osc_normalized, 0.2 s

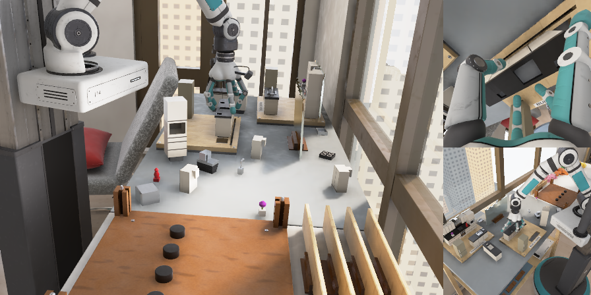R 349 396 92, 1 1 -100, -96 -29 -1, 74, tips 0 -45 147, 109 -36 132, 26 36 147, -26 36 147, -110 -36 131. Base. Camera 851 -969 518, -32 87 -37, 93 36 4

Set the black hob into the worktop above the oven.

[0.001, 0.003, 0.019, 0.000, 0.000, 0.000, 0.06, 0.000, 0.000, 0.000, 0.007, -0.001, -0.004, 0.000, 0.000, 0.000, 0.000, 0.000, 0.000, 0.000, 0.000, 0.000, 0.000, 0.000, 0.000]
